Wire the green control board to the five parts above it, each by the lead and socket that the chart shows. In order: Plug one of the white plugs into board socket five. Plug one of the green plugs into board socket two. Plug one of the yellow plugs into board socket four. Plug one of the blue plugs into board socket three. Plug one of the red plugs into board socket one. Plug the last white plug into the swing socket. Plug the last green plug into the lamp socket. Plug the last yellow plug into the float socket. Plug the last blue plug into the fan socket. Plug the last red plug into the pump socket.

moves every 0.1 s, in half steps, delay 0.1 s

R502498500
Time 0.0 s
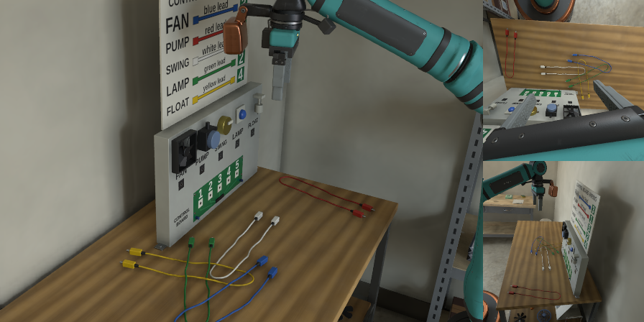C526 R524594530500600500480500402110

B500502499
B500508495
B500516490
B500525485
B500533481
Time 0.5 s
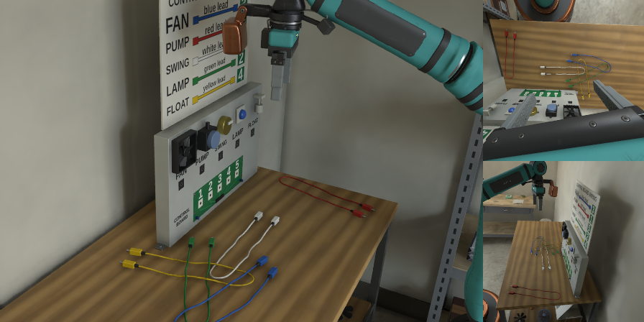C526 R524594529500600500478500402110

B500541476
B501547472
B501553468
B501559465
B501564462
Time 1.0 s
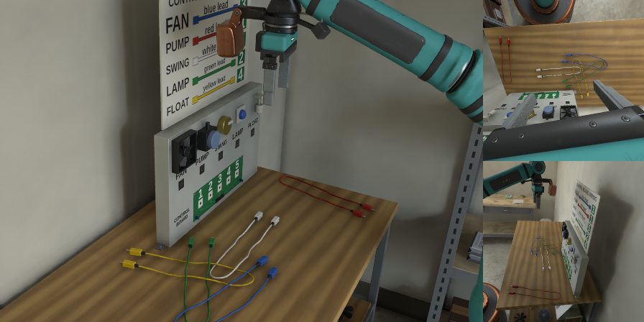C526 R520594521500600500469500405110

B502568460
B502571458
B502574457
B502575456
B502575456
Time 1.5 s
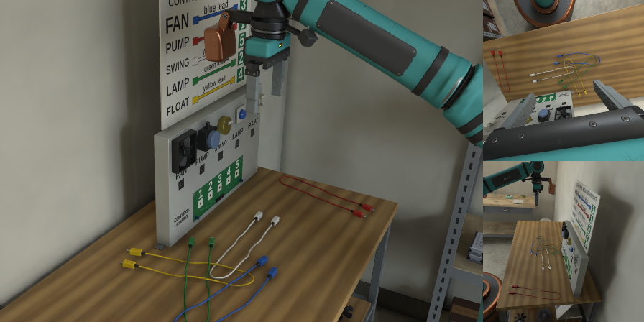C526 R514594508500600500455500411110

B502574456
B502572457
B502570458
B501566460
B501562463
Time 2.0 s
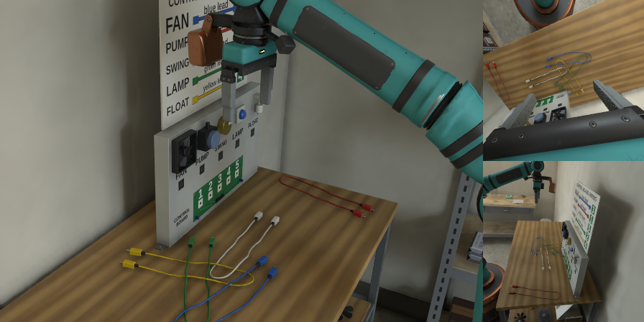C526 R505594496500600500442500418110

B501556467
B501551470
B500544474
B500537478
B500529483
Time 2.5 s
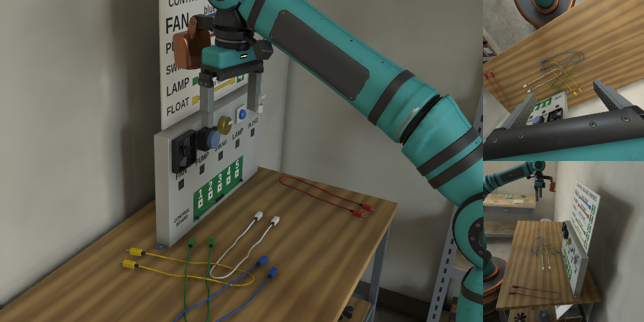C526 R498594488500600500433500425110

B500521488
B500512493
hold
hold
hold
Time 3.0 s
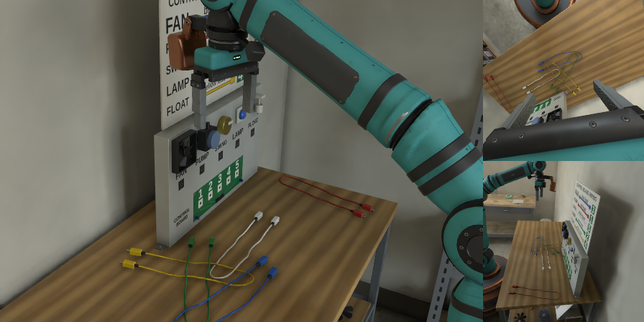C526 R496594486500600500431500427110

hold
R503514515503504505460
R508534534508510510460
R514560559513518517460
R519578577516526521460
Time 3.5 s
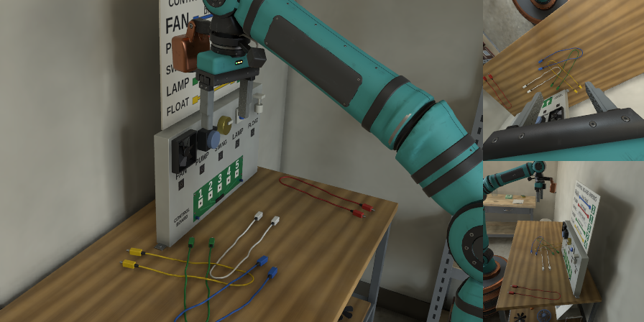C526 R497598490497600503429500430070

R518588589518530524470
R520592593518532524500
R522592593516534521500
R522592593515536519500
R522590593511538516500
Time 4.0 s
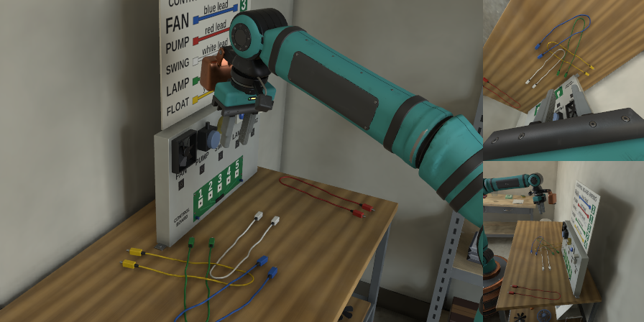C526 R501617509483597517415495448032

R522592593507540516500
R524592592502540513500
R524592592500542510500
R524592592499542508500
R524592592499542506500
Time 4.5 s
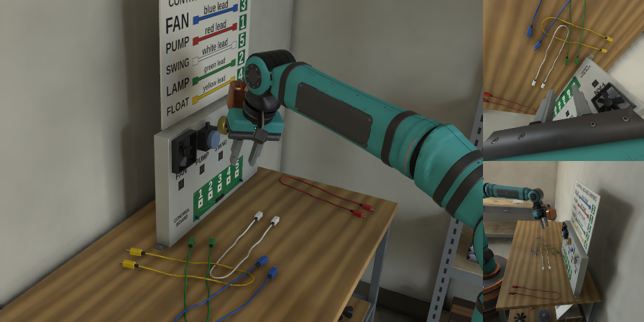C526 R506637530480595526404487475032

R526592590502542502500
R526592590504542499500
R528592591507542493500
R528592591510540490500
R529592589513538486500
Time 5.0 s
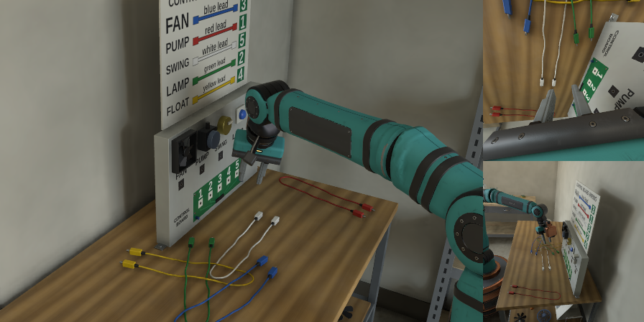C526 R512658550489594532401487506032

R527592586517536485500
R527588576520534481500
R525582564520532481500
R518566544518528481500
R513548529515522486500
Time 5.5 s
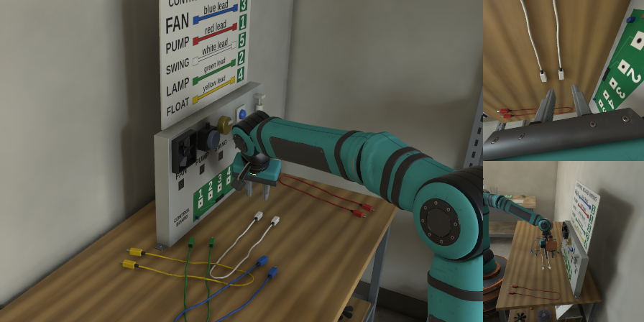C526 R518678567511590543405496531032

R508528514510514490500
R504510503505506495500
R500500498
hold
hold
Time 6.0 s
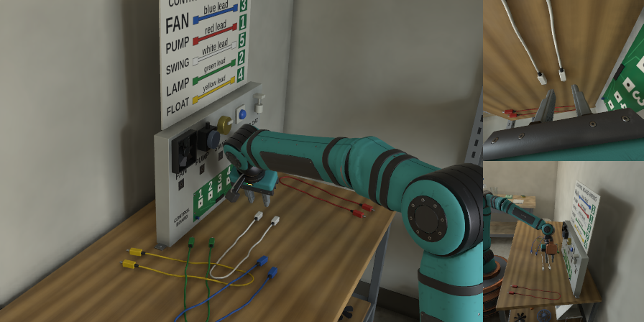C526 R519683570519587546408500539032

hold
hold
R501496496
hold
R503494496
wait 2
R500498498
hold
R500502500507500497500
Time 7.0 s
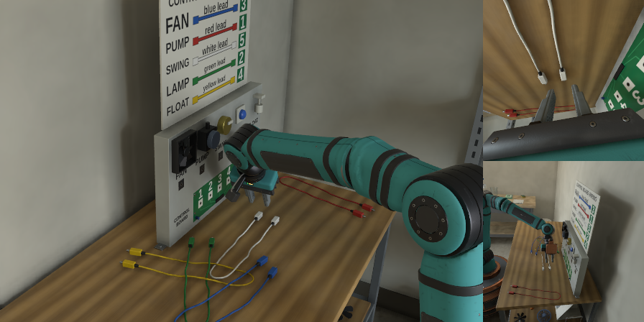C526 R519683569519587546408500539032

R502510502518500493500
R501522506528498489500
R501534508533498488500
R501538508535498488500
R501540506535500488500
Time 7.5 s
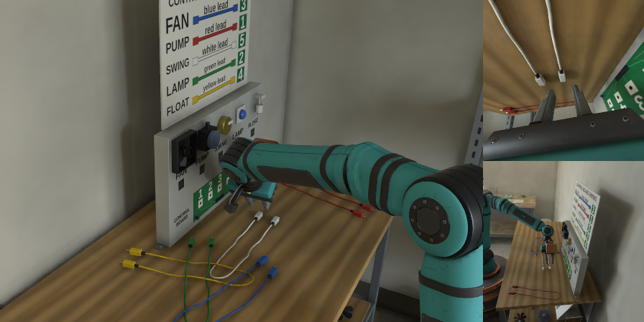C526 R520686571524578557408500538032

R502534502535500486500
R502526500535500486500
R498514498530498489500
hold
hold
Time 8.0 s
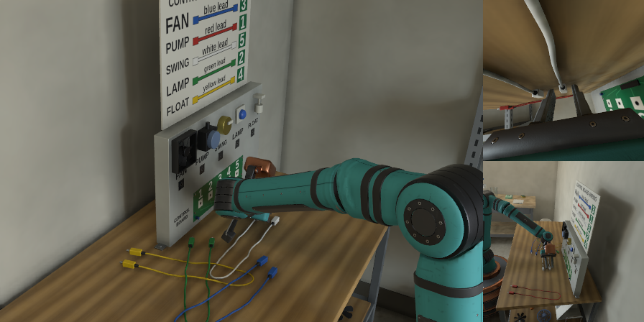C526 R520694572531559575407500538032

hold
R502498498500500500468
hold
hold
hold
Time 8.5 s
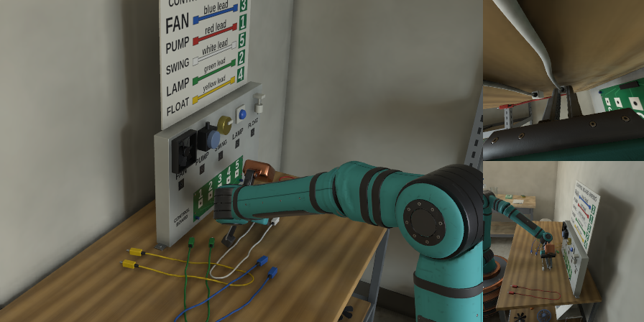C526 R520694572531556577407500537012

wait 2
R500484498498498500500
R500468498494496501500
R500444502487492506500
R503432505478488508500
R504436509470484511500
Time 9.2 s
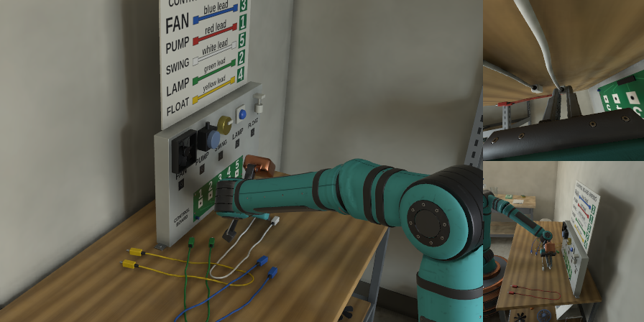C526 R519690572529559576406500535012

R506450511465478512500
R505466517465474514500
R507472519467472516500
R508478524469470517500
R510482524470468517500
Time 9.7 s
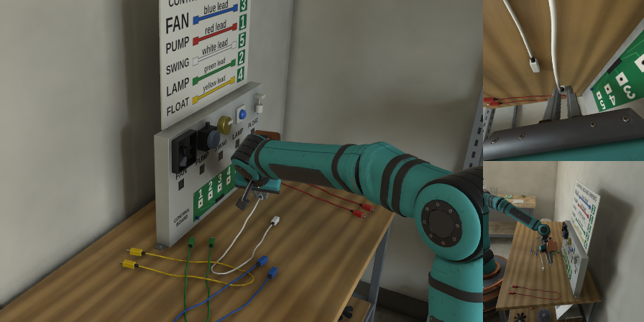C526 R521680575511578562402498520012

R511488526473464515500
R513490529475462516500
R513492529479460516500
R513494529485458518500
R513494527490458521500
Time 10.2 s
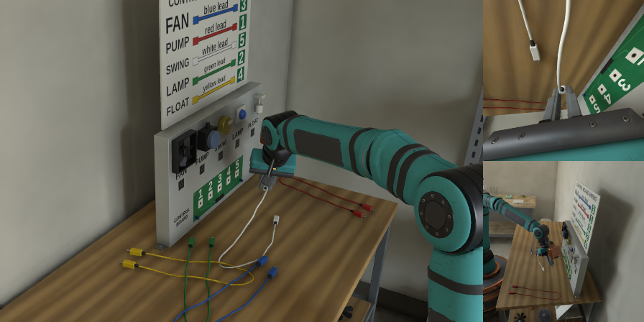C526 R523678581487589544401488495012

R515498529494458523500
R515498529495460526500
R515500529499462528500
R515502527501464531500
R513506527502466533500
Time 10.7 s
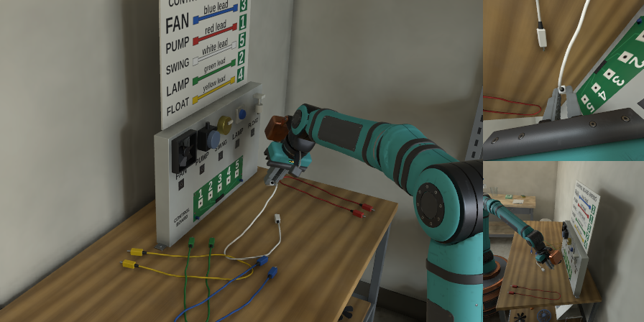C526 R526678588460586531411470467012

R509504528504466535500
R501506531504468535500
R490506531505470538500
R479504529505472538500
R471504525507474540500
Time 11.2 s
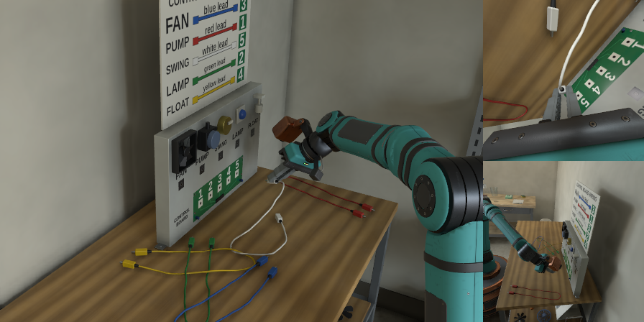C526 R528680595433572520432451446012

R463502524507474540500
R453504526508478536500
R442506530506482532500
R445506525506488521500
R458504517503492515500
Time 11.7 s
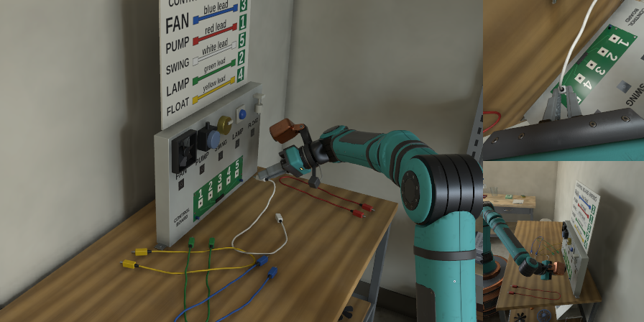C526 R519681601414550509458440432012

R479500506
hold
hold
hold
R494496501
R487496506
